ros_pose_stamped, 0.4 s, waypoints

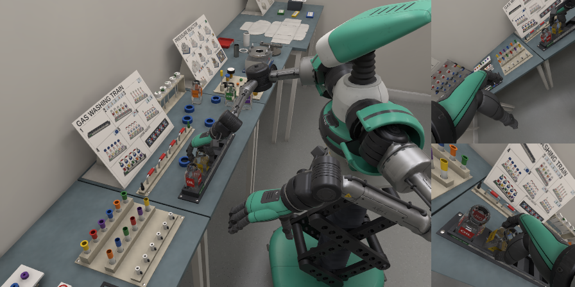R 536 -47 76, 1 -1 -100, 94 -34 1, 48, tips 15 15 124, 24 78 125, 6 78 125, -10 43 56, -22 41 51. L 377 433 298, -1 0 -100, -94 34 1, 96, tips 15 12 123, 21 -106 124, 4 -106 125, -13 -107 122, -28 -104 102. Base. Camera 469 911 908, 1 -79 -62, -100 0 -2
right_pose: {position: {x: 0.5362, y: -0.0469, z: 0.0763}, orientation: {x: 0.820, y: 0.573, z: -0.001, w: 0.007}}
right_gripper: {position: 0.0482}
right_thumb: {thumb_x: 0.0152, thumb_y: 0.0149, thumb_z: 0.1244}
right_index: {index_x: 0.0238, index_y: 0.0781, index_z: 0.1252}
right_middle: {middle_x: 0.0064, middle_y: 0.0781, middle_z: 0.1251}
right_ring: {ring_x: -0.0101, ring_y: 0.0429, ring_z: 0.0557}
right_little: {little_x: -0.0218, little_y: 0.0414, little_z: 0.0510}
left_pose: {position: {x: 0.3774, y: 0.4327, z: 0.2981}, orientation: {x: 0.575, y: -0.818, z: -0.001, w: 0.004}}
left_gripper: {position: 0.0960}
left_thumb: {thumb_x: 0.0151, thumb_y: 0.0120, thumb_z: 0.1231}
left_index: {index_x: 0.0211, index_y: -0.1057, index_z: 0.1242}
left_middle: {middle_x: 0.0040, middle_y: -0.1063, middle_z: 0.1253}
left_ring: {ring_x: -0.0125, ring_y: -0.1068, ring_z: 0.1216}
left_little: {little_x: -0.0281, little_y: -0.1044, little_z: 0.1022}
base: {forward: 0.0000, left: 0.0000, turn_left: 0.000}

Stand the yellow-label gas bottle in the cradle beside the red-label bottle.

right_pose: {position: {x: 0.5364, y: -0.0468, z: 0.0755}, orientation: {x: 0.819, y: 0.573, z: -0.002, w: 0.006}}
right_gripper: {position: 0.0605}
right_thumb: {thumb_x: 0.0152, thumb_y: 0.0086, thumb_z: 0.1244}
right_index: {index_x: 0.0238, index_y: 0.0843, index_z: 0.1252}
right_middle: {middle_x: 0.0064, middle_y: 0.0843, middle_z: 0.1251}
right_ring: {ring_x: -0.0100, ring_y: 0.0413, ring_z: 0.0597}
right_little: {little_x: -0.0209, little_y: 0.0393, little_z: 0.0551}
left_pose: {position: {x: 0.3776, y: 0.4326, z: 0.2981}, orientation: {x: 0.575, y: -0.818, z: -0.001, w: 0.005}}
